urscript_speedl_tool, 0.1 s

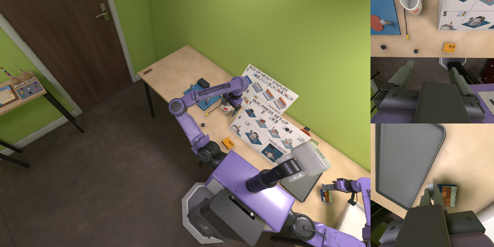R 935 1087 194, -23 97 11, 96 25 -15, 12. L 299 836 601, 0 100 0, 55 0 -84, 94. Base. Camera 1145, 4 86 50, 100 -5 0

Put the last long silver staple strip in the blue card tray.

speedl(in_tool([-0.054, 0.036, -0.002, 0.04, 0.07, 0.24]), a=5) # right
rq_move(230) # right
speedl(in_tool([0.000, 0.000, 0.000, 0.00, 0.00, 0.00]), a=5) # left
rq_move(0) # left
set_base([0.000, 0.000, 0.00])
